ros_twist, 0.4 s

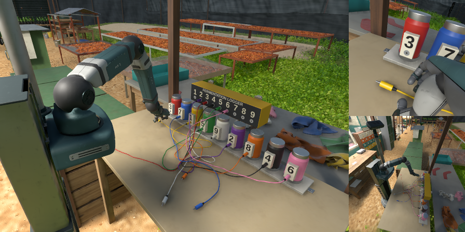R 554 400 891, -3 45 -89, 100 9 1, 21, tips 17 22 107, 17 72 108, 7 44 74. Base. Camera 5 -672 1540, 46 76 -46, 85 -52 0

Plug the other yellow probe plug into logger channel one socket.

twist: {linear: {x: 0.011, y: 0.036, z: -0.010}, angular: {x: -0.15, y: -0.04, z: 0.20}}
gripper: {position: 0.014}
thumb: {thumb_x: 0.003, thumb_y: 0.012, thumb_z: 0.001}
index: {index_x: 0.003, index_y: -0.013, index_z: 0.000}
middle: {middle_x: 0.000, middle_y: 0.000, middle_z: 0.000}
cmd_vel: {linear: {x: 0.000, y: 0.000}, angular: {z: 0.000}}
